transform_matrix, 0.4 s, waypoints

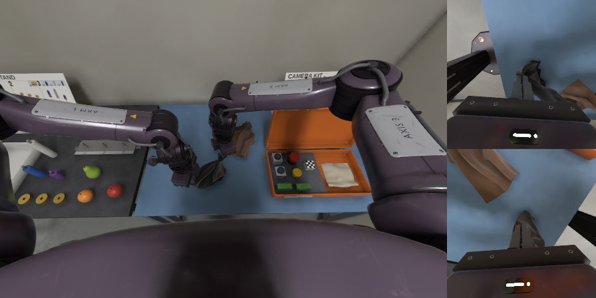R 453 -20 152, 0 0 -100, -93 -38 0, 2. L 348 105 153, -1 -7 -100, 98 -20 0, 2. Base. Head -3 58. Camera 125 -3 728, 52 -3 -85, -5 -100 0
right matrix: 0.376 -0.927 -0.002 0.453 -0.927 -0.376 0.003 -0.020 -0.003 0.001 -1.000 0.152; gripper: 0.002
left matrix: 0.199 0.980 -0.013 0.348 0.977 -0.200 -0.073 0.105 -0.074 0.002 -0.997 0.153; gripper: 0.002
base: 0.000 0.000 0.000
head: -0.049 1.019

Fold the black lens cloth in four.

right matrix: 0.170 -0.985 -0.002 0.454 -0.985 -0.170 0.001 -0.017 -0.001 0.002 -1.000 0.172; gripper: 0.003
left matrix: 0.051 0.999 -0.012 0.348 0.997 -0.052 -0.060 0.110 -0.061 -0.009 -0.998 0.173; gripper: 0.003
head: -0.049 1.018
